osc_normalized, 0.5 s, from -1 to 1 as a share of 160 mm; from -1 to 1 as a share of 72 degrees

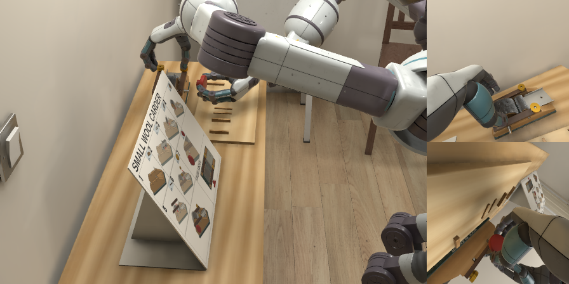R 773 56 90, 96 27 -3, -27 93 -25, 45, tips 21 26 153, 34 91 155, 8 91 154. L 871 106 156, 7 -13 -99, -89 -45 -1, 67, tips 22 -14 153, 30 -102 155, 6 -102 154. Base. Camera -31 1420 923, 41 -73 -55, -87 -50 0

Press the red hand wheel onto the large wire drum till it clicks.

[0.036, 0.051, -0.098, -0.117, -0.085, 0.130, 0.50, 0.000, 0.000, 0.000, 0.000, 0.000, 0.000, 0.000, 0.000, 0.000, 0.000, 0.000, 0.000, 0.002, 0.002, -0.001, -0.14, 0.000, 0.000, 0.000, 0.000, 0.000, 0.000, 0.000, 0.000, 0.000, 0.000, 0.000, 0.000]
